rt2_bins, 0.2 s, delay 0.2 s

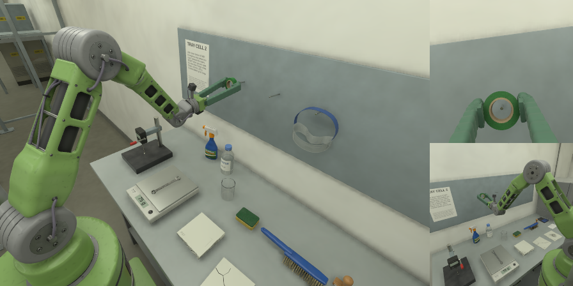R 883 150 531, 99 -1 16, -1 -100 0, 59. Camera 168 -497 883, 56 59 -58, 73 -68 2

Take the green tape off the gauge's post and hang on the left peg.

0 146 127 124 128 128 128 164
